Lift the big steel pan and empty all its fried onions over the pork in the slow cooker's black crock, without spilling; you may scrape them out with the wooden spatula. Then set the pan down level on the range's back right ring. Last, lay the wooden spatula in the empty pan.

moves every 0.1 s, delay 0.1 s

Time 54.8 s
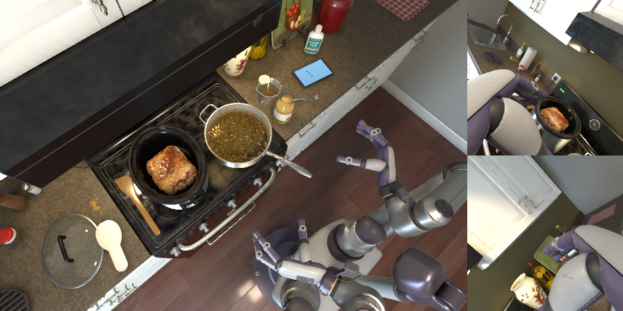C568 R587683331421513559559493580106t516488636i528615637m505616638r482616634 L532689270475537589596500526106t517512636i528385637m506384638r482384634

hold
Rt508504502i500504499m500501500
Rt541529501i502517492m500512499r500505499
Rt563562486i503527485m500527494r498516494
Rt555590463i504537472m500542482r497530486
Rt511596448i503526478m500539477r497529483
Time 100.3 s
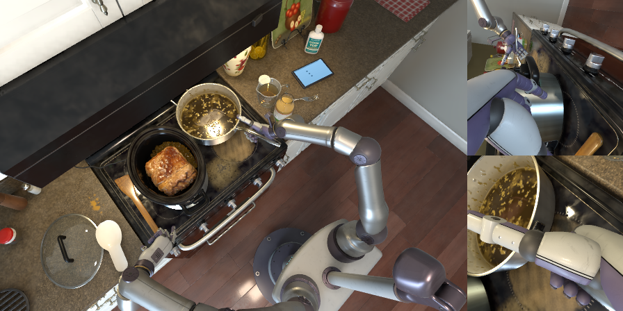C568 R511781376418537457494569572000t625522579i522536585m506534582r489533580 L430766273461577551420500439071t516512636i528386637m505464598r489470588

Rt495482505
Rt496489505
Rt495494507
Rt495496506
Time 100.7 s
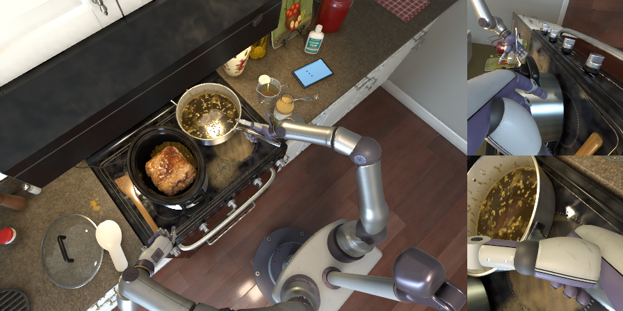C568 R511781376418537457494569572016t620503585i522536585m505534582r489533580 L430766273461577551420500439071t516512636i528386637m505464598r489470588

Rt493496510
Rt490495511
Rt489494512
Rt488496512
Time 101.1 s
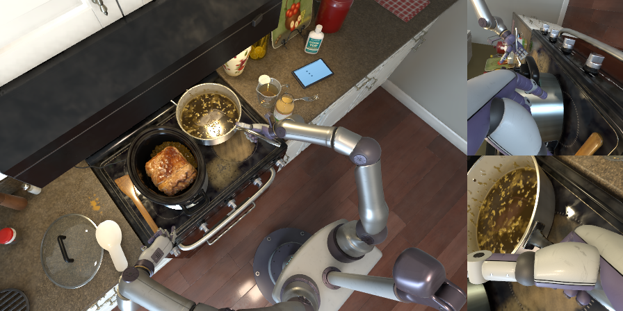C568 R511781376418537457494569572022t609497598i522536585m506534582r489533580 L430766273461577551420500439071t516512636i528386637m506464598r489470588

Rt487495512
Rt487495511
Rt494497505
Rt487497509
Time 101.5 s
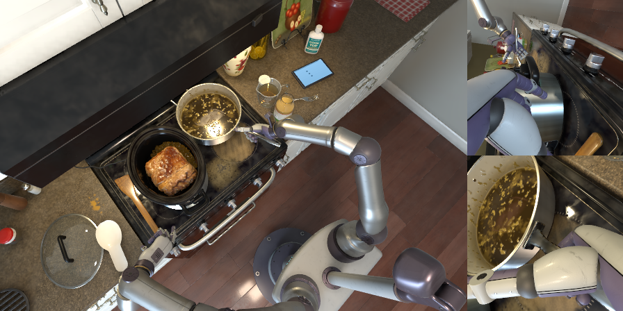C568 R511781376418537457494569572027t594491612i522536585m506534582r489533580 L430766273461577551420500439071t516512636i528386637m505464598r489470588

Rt488497508
Rt487498508
Rt487498507
Rt487498507
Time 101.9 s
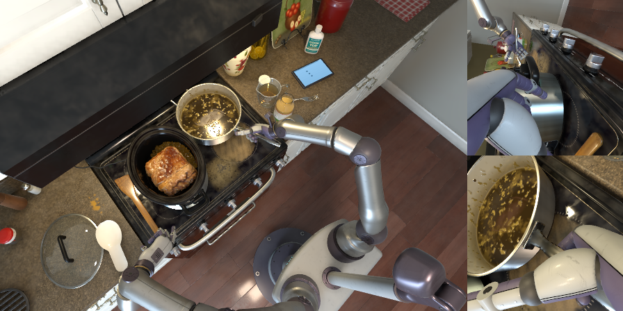C568 R511781376418537457494569572030t579488621i522536585m506534582r489533580 L430766273461577551420500439071t516512636i528386637m506464598r489470588

Rt486498507
Rt485498506
Rt486499505
Rt486499505
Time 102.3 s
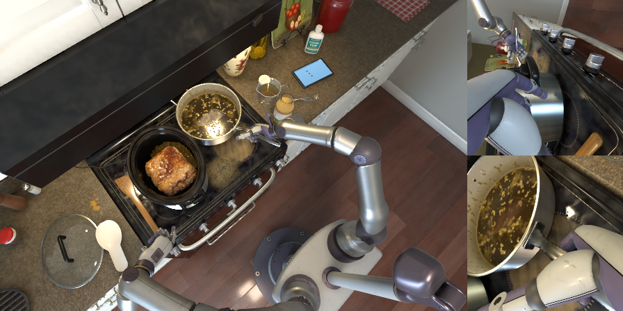C568 R511781376418537457494569572032t560486629i522536585m505534582r489533580 L430766273461577551420500439071t516512636i528386637m506464598r489470588

Rt485499504
Rt484500504
Rt485501503
Rt496500501
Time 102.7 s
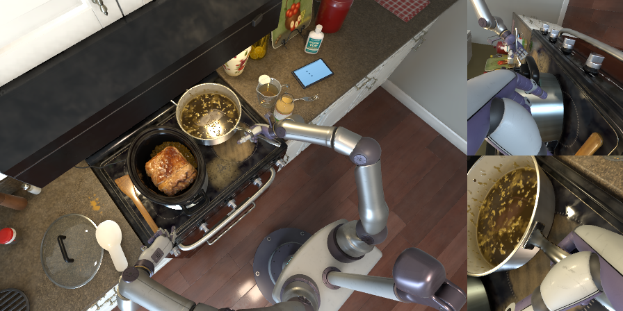C568 R511781376418537457494569572033t541486634i522536585m505534582r489533580 L430766273461577551420500439071t516512636i528386637m506464598r489470588

Rt485501501
Rt483501501
Rt483501501
Rt488501500
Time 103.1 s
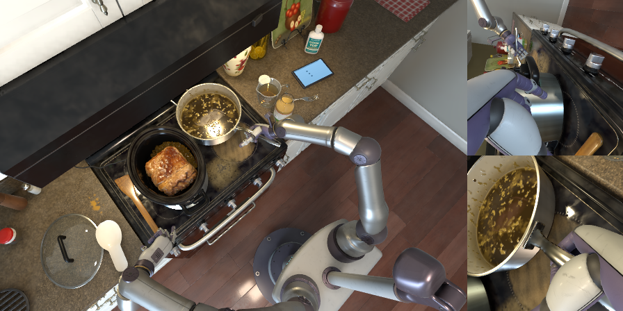C568 R511781376418537457494569572032t523487635i522536585m505534582r489533580 L430766273461577551420500439071t516512636i528386637m505464598r489470588

hold
hold
hold
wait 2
R500496501504500505500
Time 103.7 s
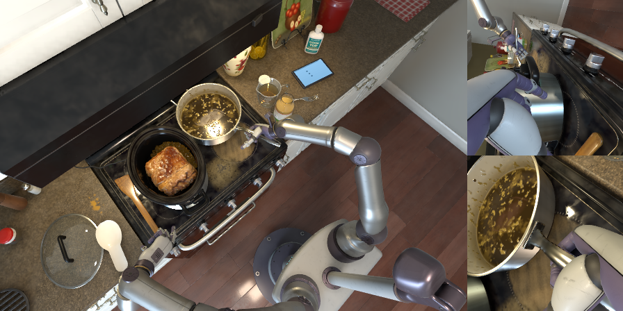C568 R511781376418537457494569572031t517488635i522536585m505534582r489533580 L430766273461577551420500439071t516512636i528386637m506464598r489470588

R502495499506496508500
R503495498507495509500
R503494496507494510500
R503492495507494510500
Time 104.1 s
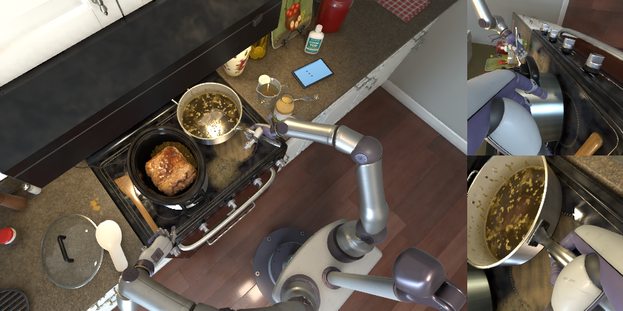C568 R512780374419534453483564575031t517488635i523537584m505534582r489533580 L430766273461577551420500439071t516512636i528386637m505464598r489470588

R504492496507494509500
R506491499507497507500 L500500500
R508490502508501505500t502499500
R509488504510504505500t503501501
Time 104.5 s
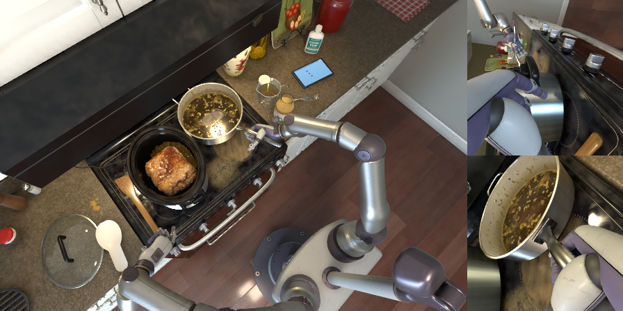C568 R514778372419530450472556578032t519487635i523537583m505534582r489533580 L430766273461577551420500439071t516512636i528386637m506464598r489470588

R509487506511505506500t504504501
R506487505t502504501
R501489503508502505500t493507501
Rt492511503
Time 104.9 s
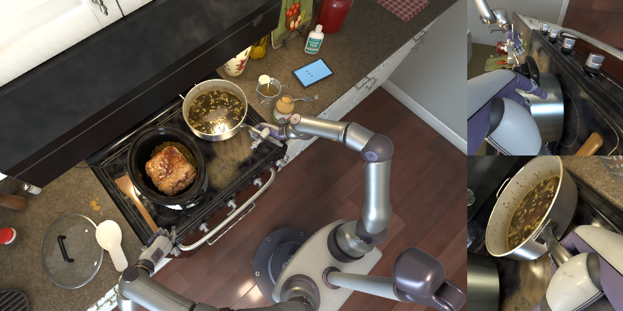C568 R518776374416532456475550583032t529488635i523538584m505534582r489533580 L430766273461577551420500439071t516512636i528386637m505464598r489470588

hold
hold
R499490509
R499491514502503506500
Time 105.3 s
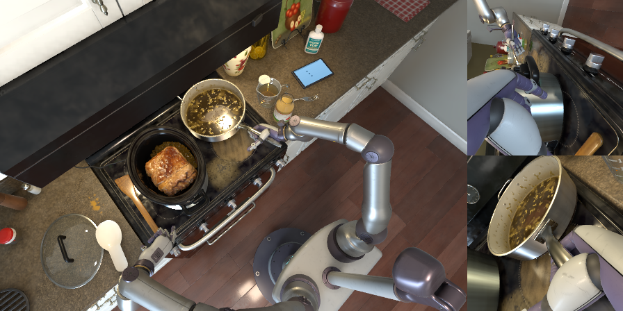C568 R516775372417534456474547584027t529493637i523539587m506534582r489533580 L430766273461577551420500439071t516512636i528386637m506464598r489470588

R500494517
R502497520
R503502521500504505500
R503505521498504503500
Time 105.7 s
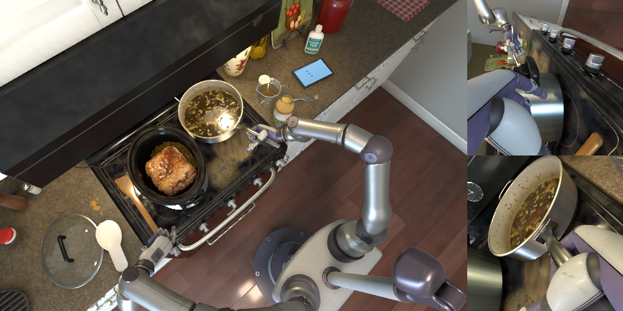C568 R515776371417534455473546585027t530493637i523539586m505534582r489533580 L430766273461577551420500439071t516512636i528386637m505464598r489470588

R503506519496504500500
R500505513495504497500
R497503506495502496500t498504501
R498502504497501494500t502501500
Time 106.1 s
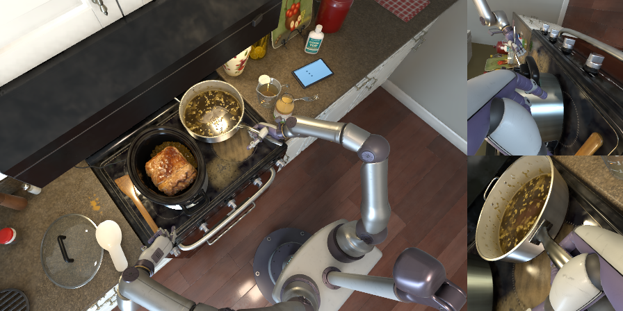C568 R516778375419535454478556580021t521497638i522535583m506534582r489533580 L430766273461577551420500439071t516512636i528386637m506464598r489470588

R499502503497501493500
R500501501497501493500t503500500
R501503501498501494500
R501503501
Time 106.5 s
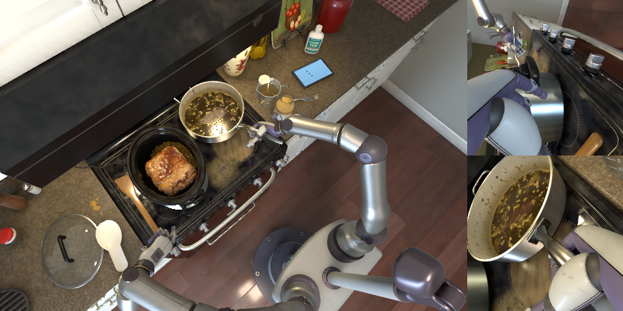C568 R516778376421539452484562577020t523498638i522535582m506534582r489533580 L430766273461577551420500439071t516512636i528386637m505464598r489470588

hold
hold
R501505500498500498500t512508501i500502504m500502507r500502506
Rt543536493i501517526m500519532r499518530
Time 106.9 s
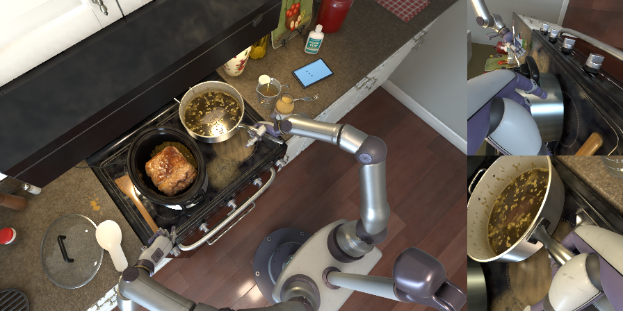C568 R516778375422539452484563576019t527500639i522536583m506534583r489534581 L430766273461577551420500439071t516512636i528386637m506464598r489470588

R501505501t556567475i503542540m500547547r497543543
Rt538587455i504557535m500556540r496554537
R501504501500500498500t508572456i504551518r497540518
Rt492541473i503535504m500521505
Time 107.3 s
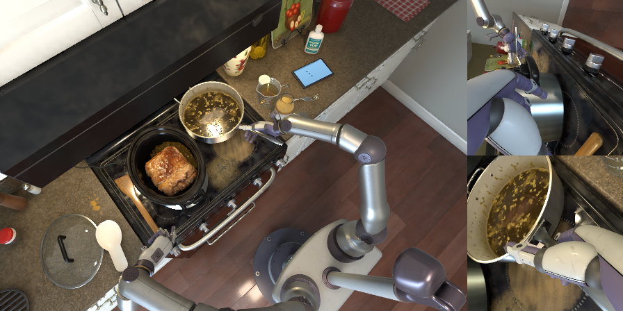C568 R516779376422540452485563576000t583586600i526591625m506588632r485585626 L430766273461577551420500439071t516512636i528386637m505464598r489470588

Rt489518489i501511500m500514501r499511501
Rt493507496i500498500
Rt495503500
R506501501498499499500t498502499 L498504502t500495501i499510501
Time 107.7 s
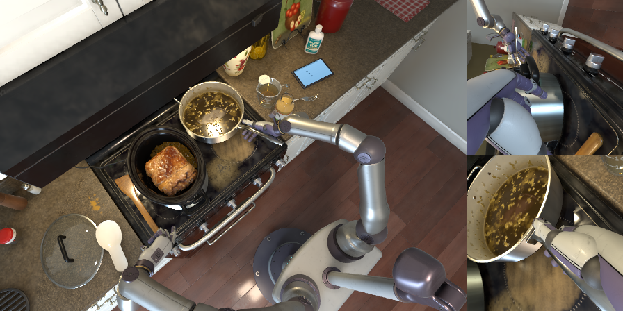C568 R516779376422540452486563576000t571604588i527600626m505602633r484596627 L430766273461577551420500439071t516512636i528386637m506464598r489470588

R515501502496496499500i500498500m500501500 L495511505t500490501i498516501
R521499504495495499500 L493516508t500487501i499515501
R524498503496495498500 L492517508t500488500i499513496
R526497501497496498500 L492517508t500490499i499512486
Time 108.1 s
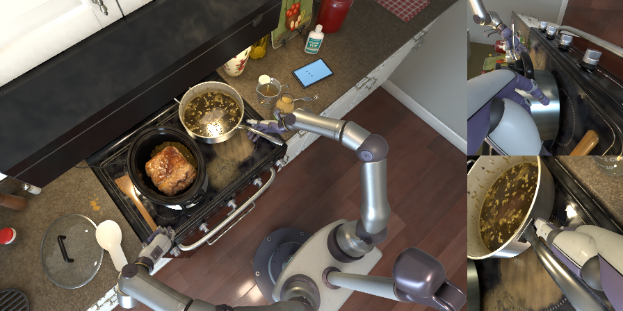C568 R525779377426539445483568571000t571605588i527598626m506602633r484596627 L427772276461577551420500439049t517499637i527403638m506464598r489470588

R528495500497497499500 L492516508t500491494i499513478
R530491499 L492516509t501489486i500510481
R531487497 L492517509t500487481i500504490
R530480495 L492517508t500490491i500502498
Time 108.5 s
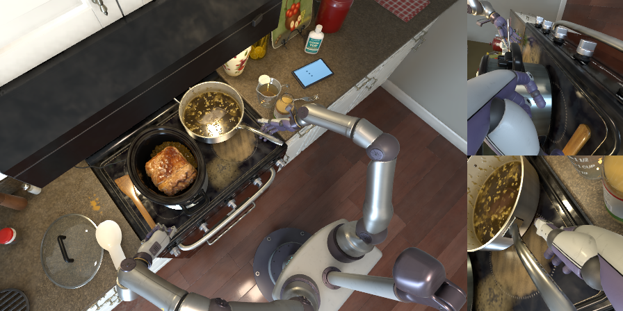C568 R538775376428538442482570569000t571605588i527598626m506602633r484596627 L424779280461577551420500439027t518484624i526417616m505464598r489470588

R529474494500499500500 L492517508t500494501i500508496m500501497r500501497
R528468493 L492517508t500499496i500501498m500500501r500500501
R527465493 L492517508t500498495i500503498m500500499r500500499
R527461493 L494513506t499501494i500496501m500499501r500499502
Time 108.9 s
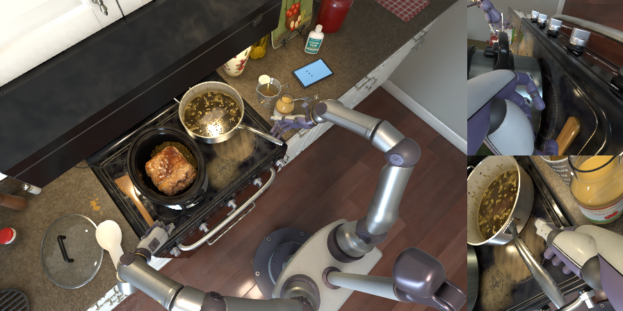C568 R550762372428538442481570569000t571605588i527598626m506602633r484596627 L420787283461577551420500440019t518478618i526420613m505464598r489470587

R526461493
R520470494 L500501501t500501499m500500501
R510486497
L500500500
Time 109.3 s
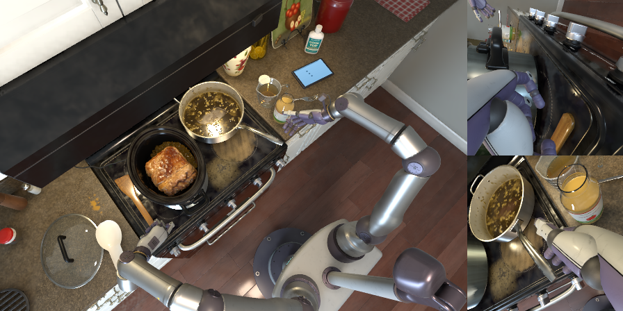C568 R558749370428538442482570569000t571605588i527598626m506602633r484596627 L420788284461577551420500439021t517479616i526418614m505464598r489469588

hold
hold
L495505505
L490509509500501500500
L489512511
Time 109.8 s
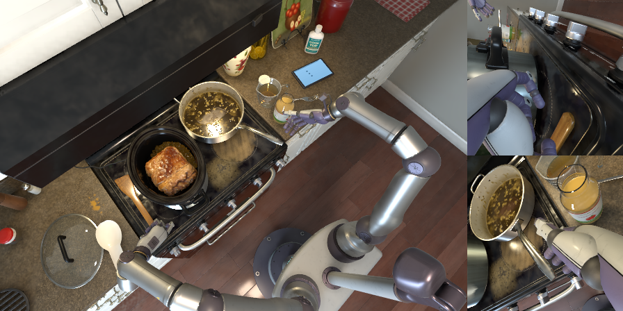C568 R558749370428538441481570568000t571605588i527598626m506602633r484596627 L418790286461577551420500440021t517479616i526418614m505464599r489469588

L490510510500501500500
L490509510500501500500
L491507510
L493505510
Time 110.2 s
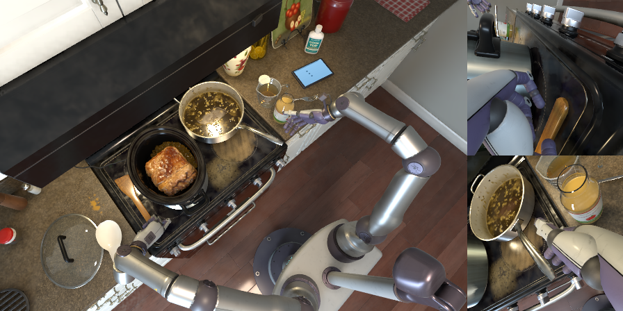C568 R558749370428538441481570569000t571605588i527598626m506602633r484596627 L414794290462577552419500441021t517479616i526418614m506464599r489469588

L494504508
L496503505
hold
hold
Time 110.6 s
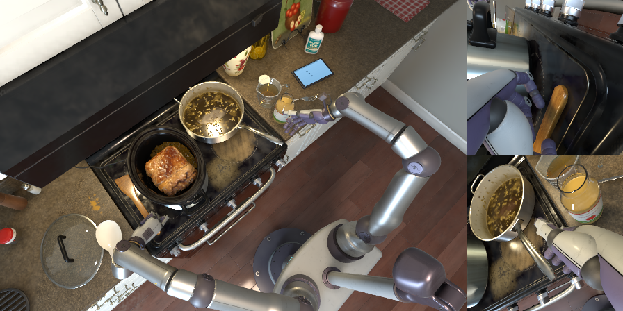C568 R558749370428538441481570569000t571605588i527598626m505602633r484596627 L412796293462577552419500441021t517479616i526418614m506464599r489469588

hold
Lt500496498i500505500
hold
Lt500496498i500505500
Lt500496498i500505500
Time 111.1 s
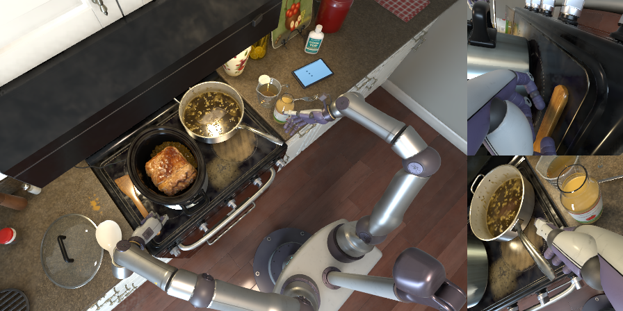C568 R558749370428538441481570568000t571605588i527598626m506602633r484596627 L412796293462577552419500441015t517475615i526423614m506464599r489469588

Lt500496498i500505500
Lt500496499i500505500
Lt500496499i500505500
Lt500496500i500505500
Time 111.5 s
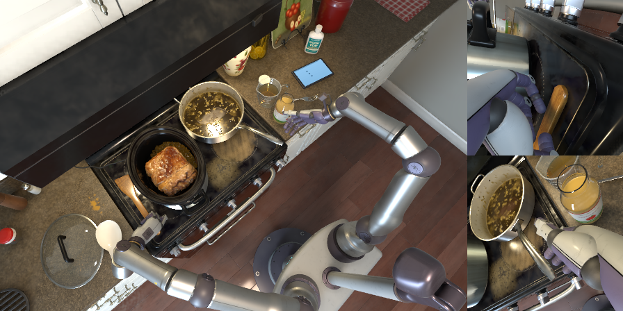C568 R558749370428538441481570568000t571605588i527598626m505602633r484596627 L412796293462577552419500441008t517471613i525428614m506464599r489469588

Li500505500
Lt500501500i500501499
Lt500499499i500502498m500501497r500501497
Lt501497498i500504497m500502495r500502495
Lm500502495
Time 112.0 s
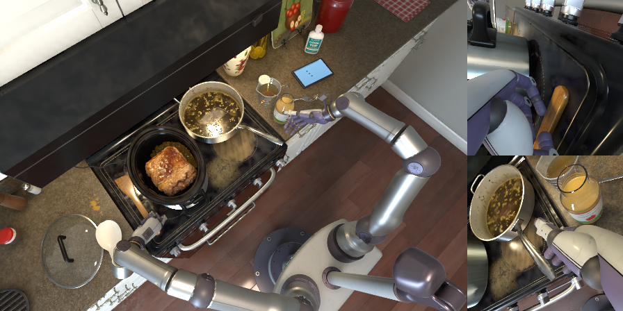C568 R558749370428538441481570568000t571605588i527598626m506602633r484596627 L412796293462577552419500441005t517470613i525431614m505464597r489470587

Lt500495498i499505498m500502495r500501495
Lm500502495r500501495
Lm500502495r500501495
Lm500502495r500501495
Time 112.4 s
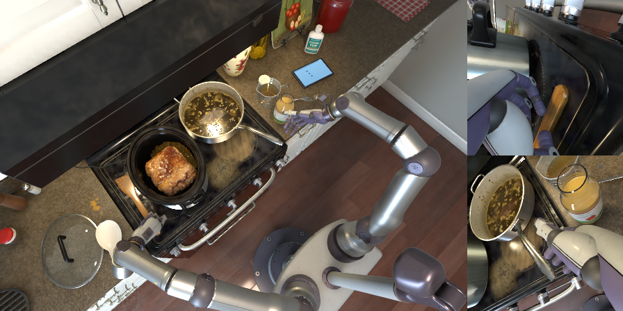C568 R558749370428538441481570568000t571605588i527598626m505602633r484596627 L412795293462577552419500441003t518468613i525432614m505467590r489471580

R502496490503496499500 L504501497m500501495r500501495
R505489474508488496500 L511500491500498500500m500501495r500501495
R506486464512483494500 L516500487500497500500m500501495r500500495
R504488463513481494500 L518500486500497500500
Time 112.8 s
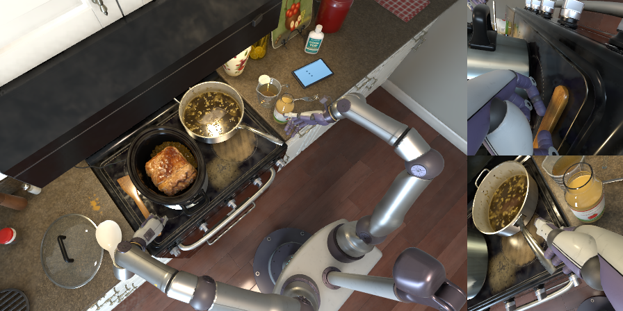C568 R560747362437545437476566571000t571605588i527598626m506602633r484596627 L415795290461577551421500439001t517468613i525432614m505469584r489473574

R503491466513480495500 L518500486500497500500m500500496r500499497
R503493468513479495500 L519500486500497500500
R503494469513479495500 L519499486500497500500
R502495470513480495500 L518499486500497500500m500499498
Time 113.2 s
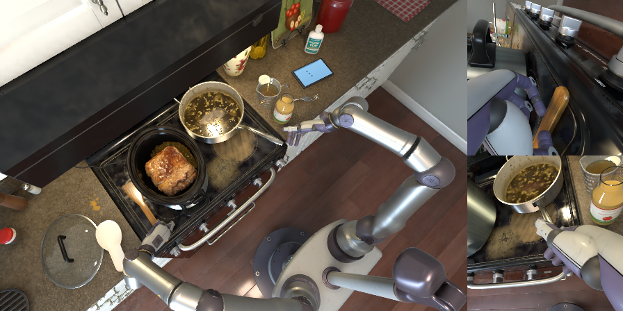C568 R562744347462563433459554574000t571605588i527598626m505602633r484596627 L423795284459576549424500435001t517468613i525432614m505469580r489472571

R501495472513479496500 L517500486500497500500
R501495474512479496500 L517500487499497500500
R501496475511480496500 L518500487499497500500
R500496475512479496500 L518500486500497500500
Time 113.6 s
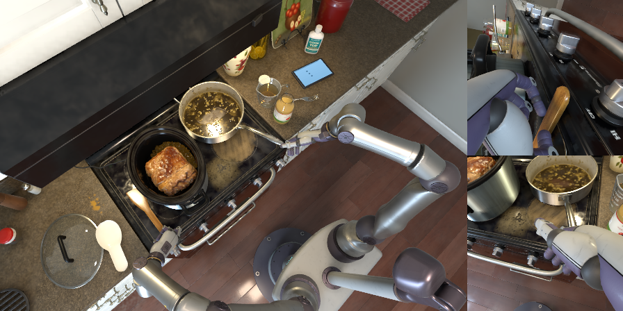C568 R564742336487578438440543567000t571605588i527598626m505602633r484596627 L430795278456577547427500432001t517468613i525432613m506468578r489472571

R500497477512479496500 L517500486500497500500
R499497478512479497500 L518500486500497500500
R499498484508484498500 L514500490
R499499493504492499500 L506500495500499500500
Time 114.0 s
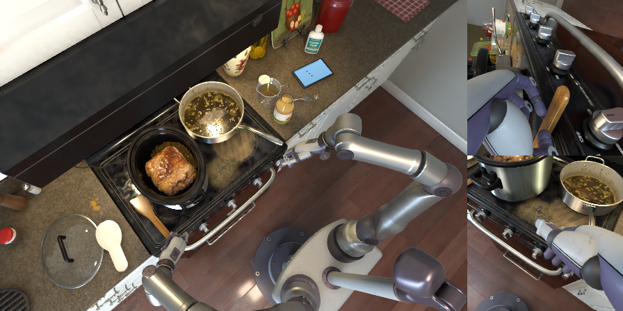C568 R564741326509588453423536553000t571605588i527598626m505602633r484596627 L438795272454576545430500428001t517467613i525432614m506468578r489472571

R500500499
hold
hold
R499499492504491499500 L500500500t500498499i500502499
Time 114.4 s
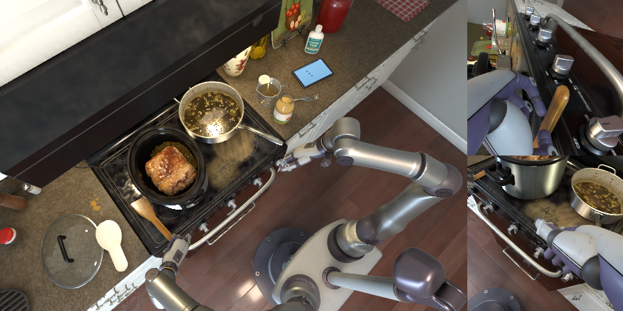C568 R564741325512589455421536550000t571605588i527598626m505602633r484596627 L438795271453576545431500428001t517467613i525432614m505468578r489472571

R497499485509482497500 Lt500500501i500500499
R496499482512479496500 Lt500501500i500499500
R496499483512479497500 Lt500503501i500498500
R495499484511479497500 Lt500503501i500497500
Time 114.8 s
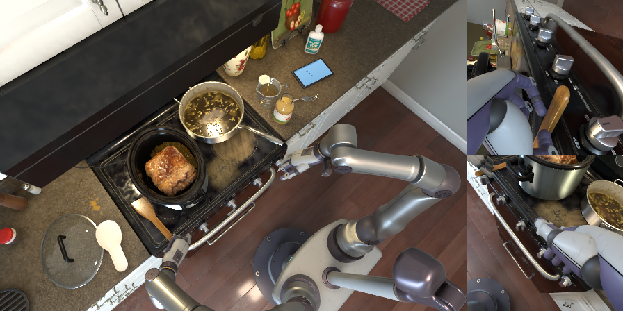C568 R564741320525593473412534534000t571605588i527598626m505602633r484596627 L438795271453576545431500428001t517468613i525432613m506468578r489472571

R494500485511479497500 Lt500503500i500496501
R493500485511479497500 Lt500507501i501491500m500499508r500500507
R492501486511478497500 L500498500t500511503i501487503m500499513r500499510
R490502487510478497500 L500491500m500498513r500499510
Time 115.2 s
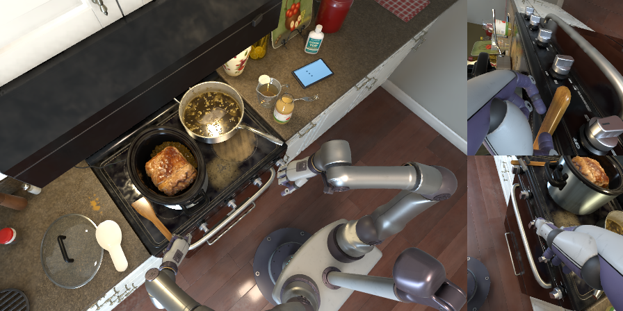C568 R561741315534594499407534510000t571605588i527598626m505602633r484596627 L438795271453576545431500428011t517474614i525424614m505468582r489472574

R490502487510479497500 L500482500m500497511r500498510
R489502488511479497500 L499478497m500497508r500498508
R488502488511479497500 L499477492
R487503488511479497500 L498475485
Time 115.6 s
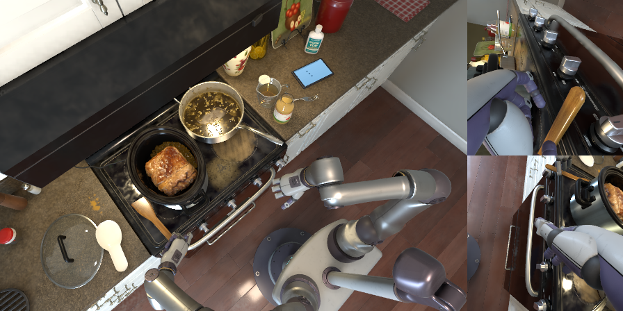C568 R556741310535590526409540485000t571605588i527598626m506602633r484596627 L438787270453576545431500428024t517481617i526416617m506465597r489470586

R486503489510479497500 L497474478m500499501
R484503489510478497500 L496471471
R484504488511478497500 L495471466
R483505488511479497500 L495470464
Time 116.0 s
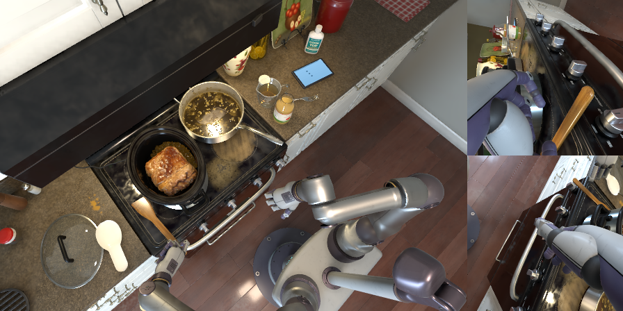C568 R549742307527582551420548464000t571605588i527598626m506602633r484596627 L437775259453576545431500428025t517481617i526416617m506464598r489469588

R482505488511479497500 L495469464
R482505488511479497500 L495470464
R481506488511478497500 L495470463
R480507488511479497500 L495470464
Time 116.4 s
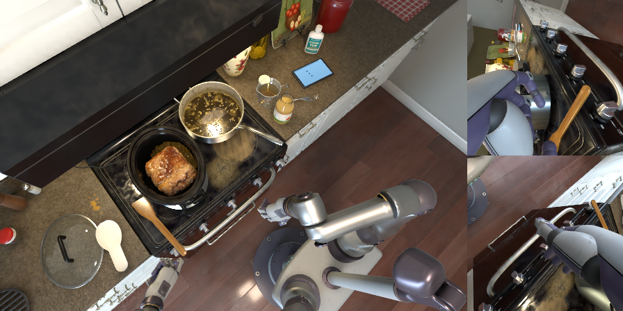C568 R541744302511570570438560450000t571605588i527598626m506602633r484596627 L434761243453576545431500428025t517481617i526416617m506463598r489469588

R480508487511479497500 L495469464
R479508486511478496500 L494469464
R479509486511479496500 L495472467
R478510484511479497500 L497484479
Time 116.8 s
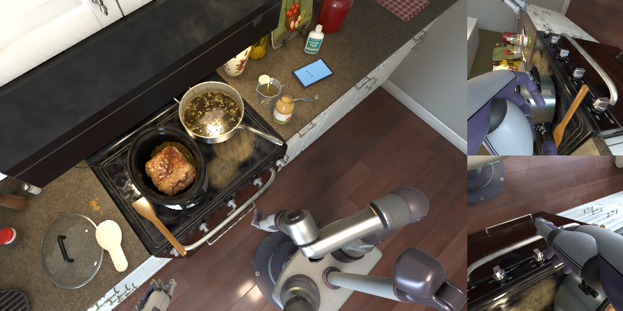C568 R530747297490557581460572444000t571605588i527598626m506602633r484596627 L432747227453576545431500428025t517481617i526416617m506463598r489469588

R478510485512479497500 L499495494
R477511484512478497500
R477512483512479497500
R478513483512479497500
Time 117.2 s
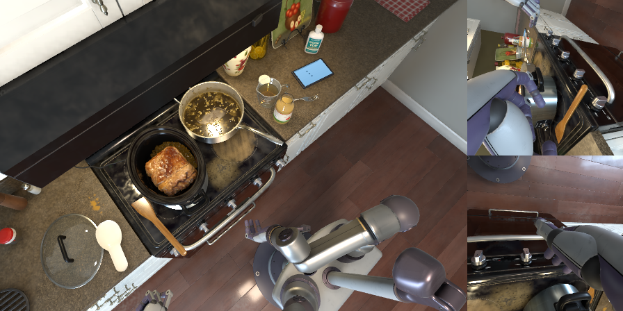C568 R519751290465544583482584448000t571605588i527598626m506602633r484596627 L431744224453576545431500428025t517481617i526416617m505463598r489469588

R479514482511479497500
R479515482512479497500
R478517481512479497500
R479518481512479496500
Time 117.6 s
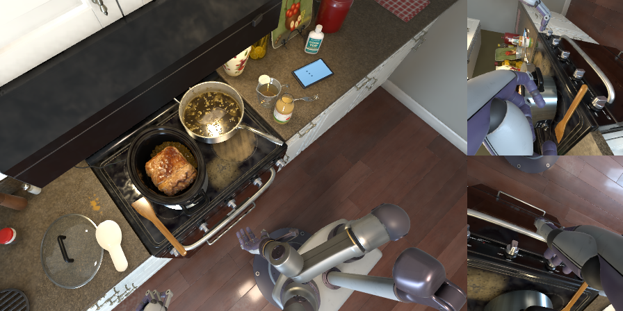C568 R509757282442531575501593462000t571605588i527598626m505602633r484596627 L431745224453576545431500428025t517481617i526416617m506463598r489469588

R479520481513479496500
R477524482513479497500
R478525484511481498500
R487516491507488498500
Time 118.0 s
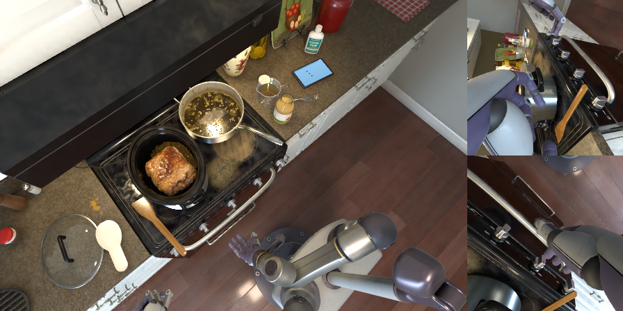C568 R498766273422522559515597483000t571605588i527598626m506602633r484596627 L431745224453576545431500428025t517481617i526416617m505463598r489469588

R496506497
hold
hold
hold
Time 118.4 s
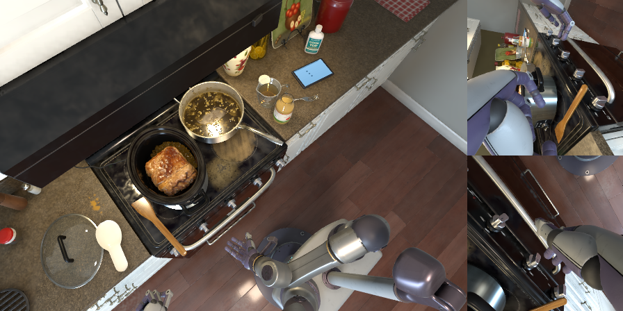C568 R495769272419521554518598488000t571605588i527598626m505602633r484596627 L431745224453576545431500428025t517481617i526416617m505463598r489469588

Rt508490505i500503504m500501501
Rt513461525i501508509m500504502r500504502
Rt495427544i501517510m500505503r500506504
Rt455405543i501514507m500507503r499514506
Rt440421525i501507503m500509503r499513505
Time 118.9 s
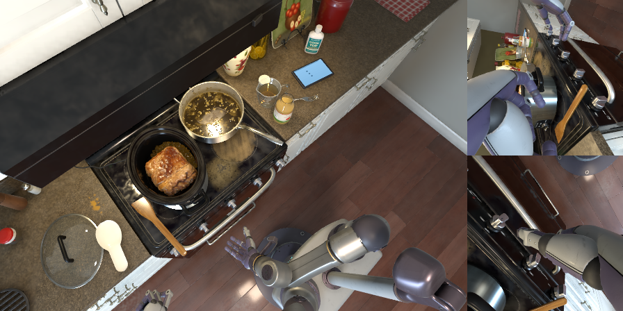C568 R495769272419521554518598488039t579554622i528611636m506607635r484601630 L431745224453576545431500428025t517481617i526416617m506463598r489469588

Rt453453506i500497502m500508502
Rt475479497i500499500r500504501
Rt489491497r500504500
R498501498t494502500i500498500m500497500r500498500
